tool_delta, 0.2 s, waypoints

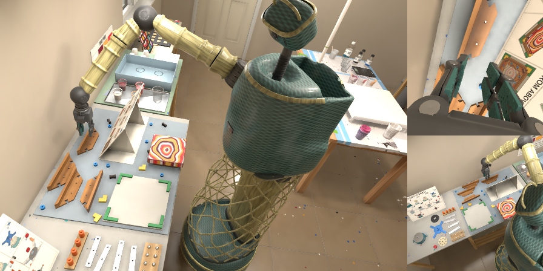R -451 1113 1110, 2 100 -1, 100 -2 3, 36. Base. Camera 2067, 11 68 72, 99 -16 0

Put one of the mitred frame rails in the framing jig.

R540480531501500506497 B500500500
